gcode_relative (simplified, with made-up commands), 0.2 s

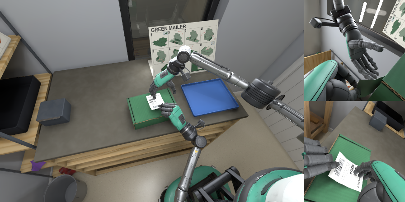R 587 67 116, -15 -13 -98, 32 93 -18, 87, tips 15 -4 125, 21 98 125, 4 98 125, -12 98 122, -27 95 107. L 529 119 109, 80 47 -36, -45 9 -89, 0, tips 16 -41 123, 17 -53 125, 7 -45 65, -10 -43 58, -21 -41 52. Base. Camera 250 312 679, 49 -25 -84, -45 -89 1

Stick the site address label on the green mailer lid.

T1 G91 G1 X0.7 Y0.3 Z-6.4 A0.0 B0.0 C0.0 S87.0
T2 G91 G1 X-1.0 Y0.0 Z-3.3
